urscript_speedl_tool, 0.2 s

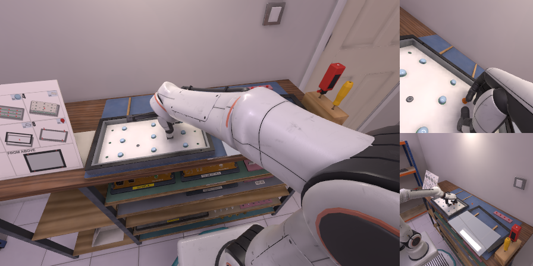R -127 513 514, -3 100 7, -19 -8 98, 4, tips 25 47 154, 27 82 150, 9 62 105, -14 58 93, -30 56 85. Base. Head -11 46. Camera 539, 0 72 70, 100 0 0

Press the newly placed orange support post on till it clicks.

speedl(in_tool([0.000, 0.001, -0.035, 0.00, 0.00, 0.00]), a=5)
rq_move(241)
set_thumb([0.000, 0.000, 0.000])
set_index([-0.002, 0.012, 0.014])
set_middle([0.000, 0.000, 0.000])
set_ring([0.000, 0.000, 0.000])
set_little([0.000, 0.000, 0.000])
set_base([0.000, 0.000, 0.00])
set_head([0.00, 0.00])
